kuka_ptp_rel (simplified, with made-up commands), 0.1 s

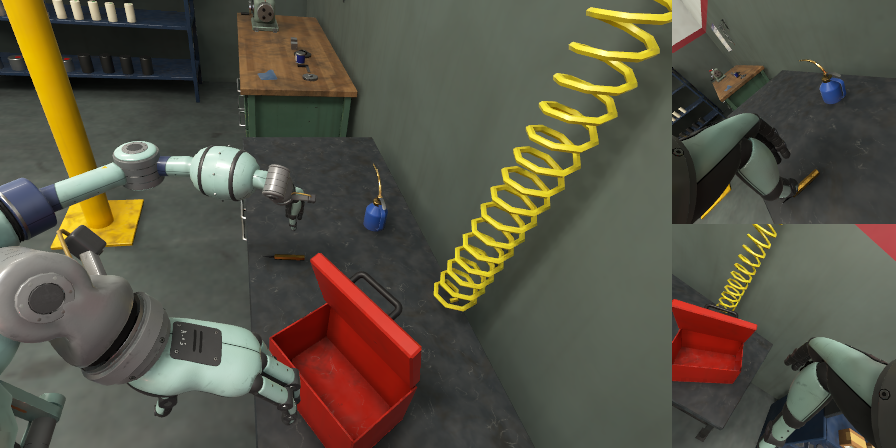R joints 144 41 -106 95 -78 84 -129, 525 -192 1404, 0 0 -100, 100 0 0, 96, tips 15 -12 123, 21 106 124, 4 106 125, -13 107 122. L joints 91 46 -88 69 52 -91 94, 684 449 1087, 7 -2 -100, -33 -94 -1, 31, tips 15 -24 125, 21 -69 125, 4 -70 125, -13 -70 121. Torso joints 477. Camera 554 -398 1808, 21 74 -64, 98 -19 10

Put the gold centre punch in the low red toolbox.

R: PTP_REL {A1 -0.02, A2 -0.04, A3 0.00, A4 -0.08, A5 0.01, A6 0.00, A7 -0.04}
L: PTP_REL {A1 -1.61, A2 -0.45, A3 -0.24, A4 -2.86, A5 0.03, A6 0.86, A7 0.32}
L: GRIP(30.6)
